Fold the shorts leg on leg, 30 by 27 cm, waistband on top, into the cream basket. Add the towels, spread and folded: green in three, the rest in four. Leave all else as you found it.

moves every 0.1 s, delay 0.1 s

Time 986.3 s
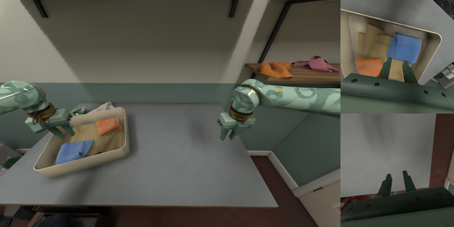C541 R562604327500600500600500508031e617536283 L388604331498600507405500470030e368546257 E500540

B516519487
B519522486
B521526484
B524529482
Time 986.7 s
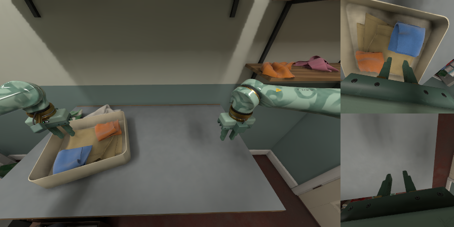C541 R562604327500600500600500508031e617536283 L388604331498600507405500470030e368546257 E500540

B526530480
B526531480
B526531480
B526531480
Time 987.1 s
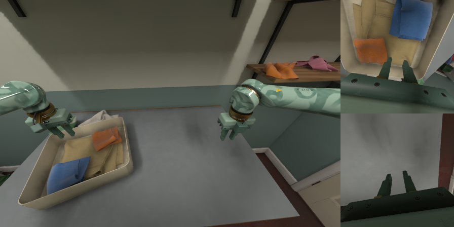C541 R562604327500600500600500508031e618536282 L388604331498600506405500470030e368546257 E500540

L500499499 B525530481
B523528482
B521525484
B518521486
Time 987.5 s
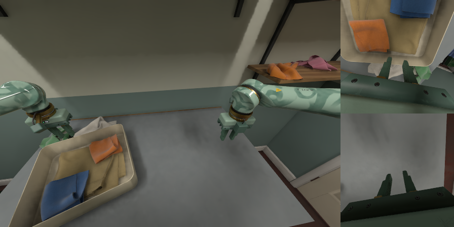C541 R562604327500600500600500508031e618536282 L388604331498600506405500470030e369546257 E500540

B515517489
B511513492
B507509495
hold
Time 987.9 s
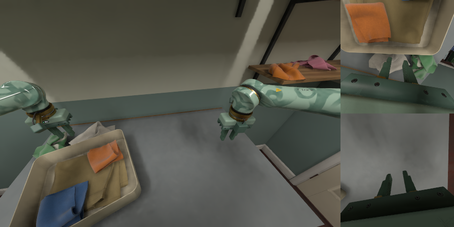C541 R562604327500600500600500508031e618536282 L388604331498600506405500470030e369546257 E500540

hold
hold
hold
hold
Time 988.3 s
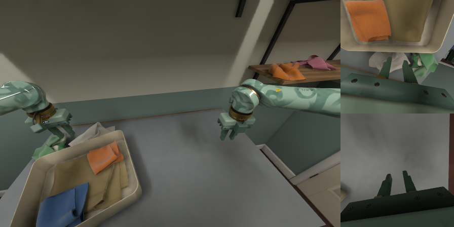C541 R562604327500600500600500508031e617536283 L388604331498600507404500470030e368546257 E500540

hold
hold
L501498502500504500516
L502497505499508500500
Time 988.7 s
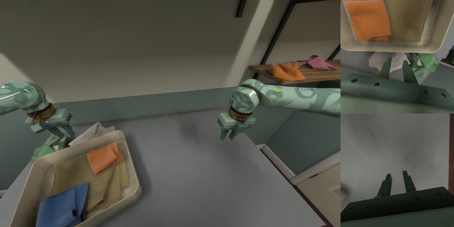C541 R562604327500600500600500508031e617536283 L388604331498600506405500470030e368546257 E500540

L503497508499513500500
L504496510499516500500
L504497510499517501500
L505497510499517501500
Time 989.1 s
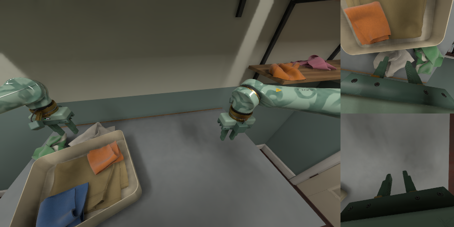C541 R562604327500600500600500508031e617536283 L389603334499600505401500488046e370547261 E500540

L505497510499517500500
L504498510499517500500
L504499510499516500500
L505498510499516500500
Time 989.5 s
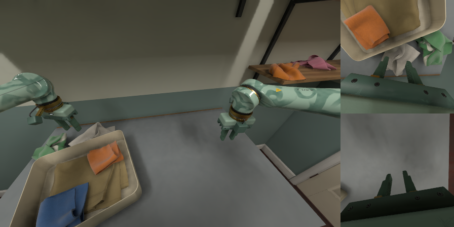C541 R562604327500600500600500508031e617536283 L391602339500600503401499514046e373547266 E500540

L505498510499517500500
L505499510499517501500
L505499510499517501500
L505499510500517500500
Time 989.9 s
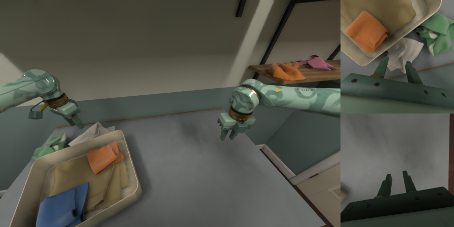C541 R562604327500600500600500508031e617536283 L393602343500600501408500539046e376548272 E500540

L504500509499516501500
L504500509499516502500
L505501510499517502500
L505501510499517503500
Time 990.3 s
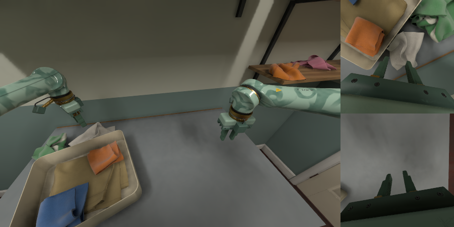C541 R562604327500600500600500508031e618536283 L395602347499600499419500558046e380549277 E500540

L506502510499516503500
L506502509499516503500
L506503509499517503500
L506504510499517503500
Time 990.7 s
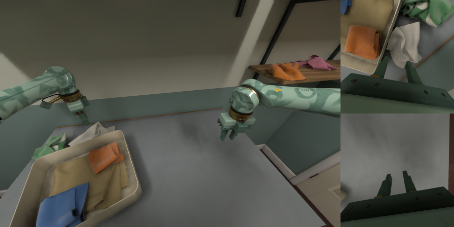C541 R562604327500600500600500508031e617536283 L397603352495600498439499579046e385550282 E500540

L506504510499516502500
L506505510499516502500
L505505510499517503500
L505506510499517503500
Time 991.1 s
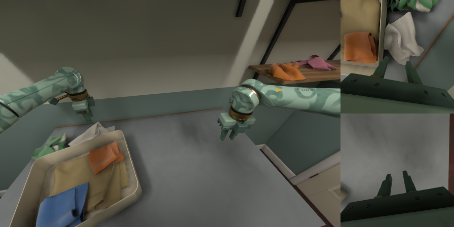C541 R562604327500600500600500508031e617536282 L400605357491600497460499592046e390551287 E500540

L506506509499516503500
L505506509499516503500
L504506510499517503500
L504507510499517502500
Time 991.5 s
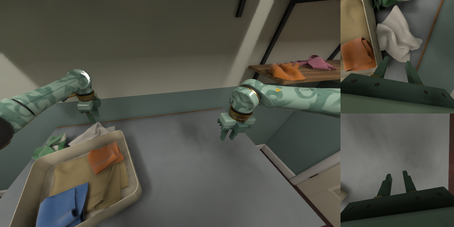C541 R562604327500600500600500508031e617536283 L402607361486599498485500599046e395553291 E500540

L504507510499516503500
L503508510500516503500
L503509510501517503500
L502511510501517504500e506503503
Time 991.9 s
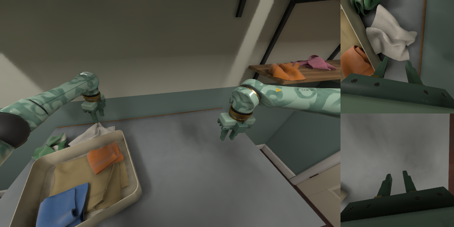C541 R562604327500600500600500508031e617536282 L404611366482598500510502599046e401556294 E500540

L502513510501516504500
L502514510501516504500
L502516510501517503500
L501516510501516503500
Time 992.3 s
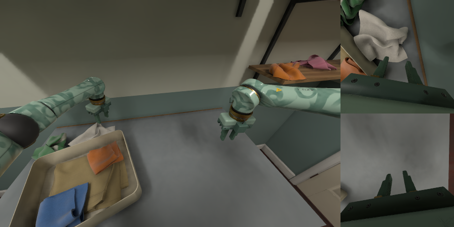C541 R562604327500600500600500508031e617536282 L405616370477597505535503594046e404558296 E500540

L501518510501516504500
L501517510501516504500
L501514507501513503500
L501509504501508502500
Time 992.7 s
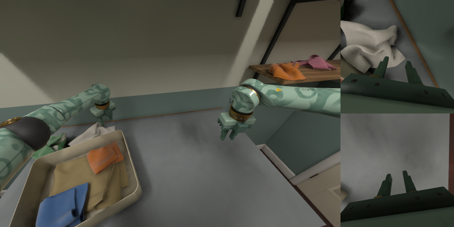C541 R562604327500600500600500508031e617536282 L405623374475596511554505584046e408562297 E500540

L500504502
L500501500501501500500
hold
hold
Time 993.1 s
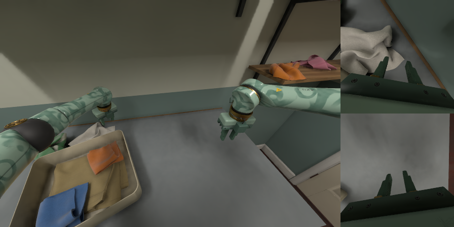C541 R562604327500600500600500508031e617536282 L406627376474595515563505578046e409563297 E500540

L500504502
L500510504500500501500
L501515506501500502500
L500519506502500502500
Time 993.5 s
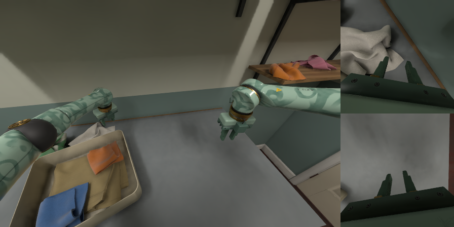C541 R562604327500600500600500508031e617536282 L406629377473595515563506577046e411564298 E500540

L500521504
L501520503
L501516501
L500510500
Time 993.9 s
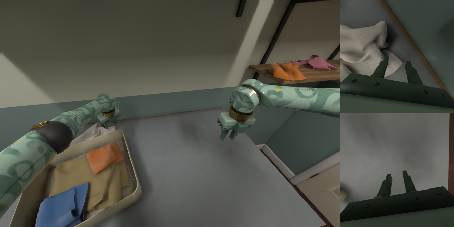C541 R562604327500600500600500508031e618536282 L406638379472595516563505577046e420568300 E500540

L500504500
L500501500
hold
hold
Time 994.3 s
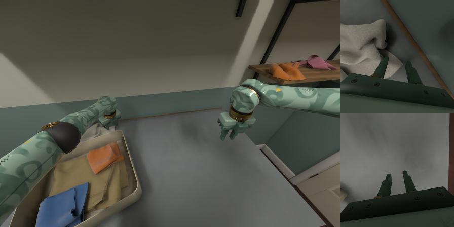C541 R562604327500600500600500508031e617536283 L406640379472595516563505577046e423569301 E500540

hold
L500501500
L500502500
hold
L500502500
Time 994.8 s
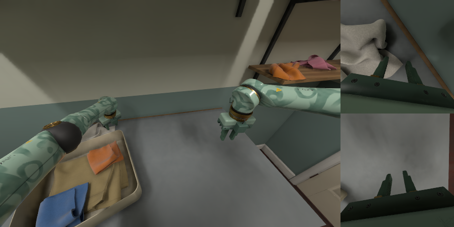C541 R562604327500600500600500508031e617536283 L406641379472595516563506577047e424569301 E500540

hold
L500502500
hold
hold
L499502500500500500460
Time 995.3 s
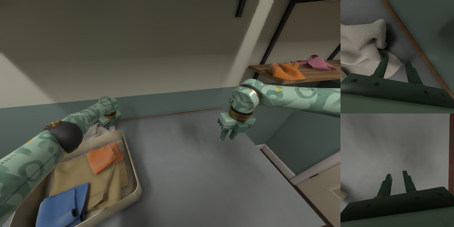C541 R562604327500600500600500508031e617536283 L406641379471594516563506577047e425569301 E500540

L499502500500500500460
L500502500501500499460
L501502500501500499493
hold
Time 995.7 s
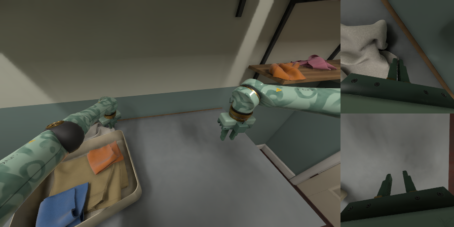C541 R562604327500600500600500508031e617536283 L405641379471594516563506577004e424569301 E500540

hold
L501503500
hold
hold
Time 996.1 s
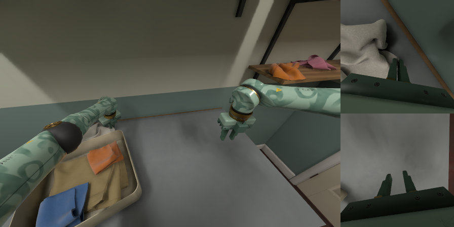C541 R562604327500600500600500508031e617536283 L405641379471594516563506577005e424569301 E500540

hold
L501502500
hold
L501503500
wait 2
L501502500
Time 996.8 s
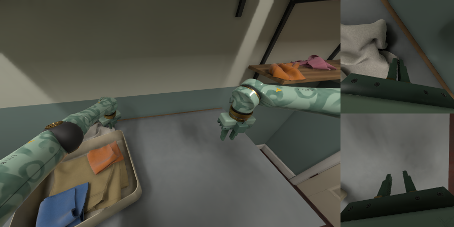C541 R562604327500600500600500508031e617536283 L405641379471594516563506577005e425569301 E500540

hold
L501503500
hold
hold
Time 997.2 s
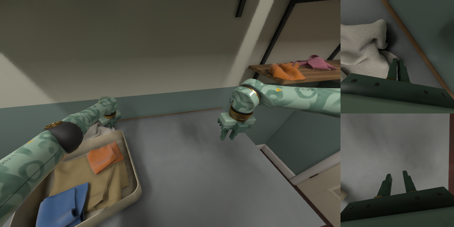C541 R562604327500600500600500508031e617536283 L406641379471594516563506577005e425569301 E500540

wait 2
L501502500
hold
L501503500
hold
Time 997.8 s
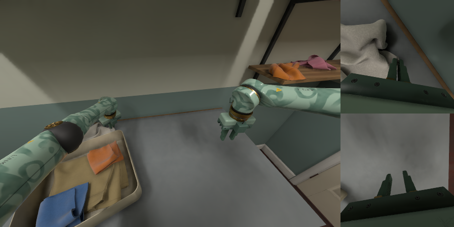C541 R562604327500600500600500508031e617536283 L406641379471594516563506577005e425569301 E500540

hold
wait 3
L501502500
hold
L501503500
